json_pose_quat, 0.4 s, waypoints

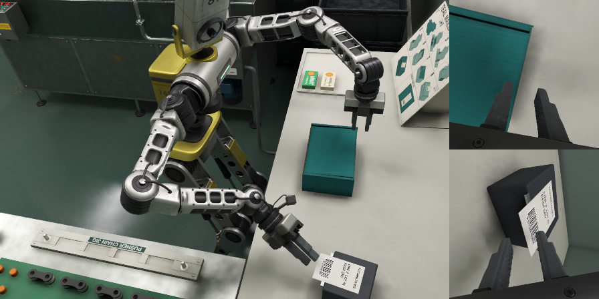R 496 -442 86, 82 -26 -51, 52 -3 85, 30. L 545 17 153, 0 0 -100, 99 11 0, 28. Base. Camera 604 -1016 1072, -33 63 -70, 92 36 -11
{"right": {"position": [0.496, -0.442, 0.086], "rotation": [0.416, 0.667, 0.557, 0.267], "gripper": 0.030}, "left": {"position": [0.545, 0.017, 0.153], "rotation": [0.001, 0.666, 0.746, -0.001], "gripper": 0.028}, "base": [0.000, 0.000, 0.000]}

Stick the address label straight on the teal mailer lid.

{"right": {"position": [0.520, -0.448, 0.085], "rotation": [0.416, 0.669, 0.555, 0.266]}, "left": {"position": [0.545, 0.018, 0.153]}}
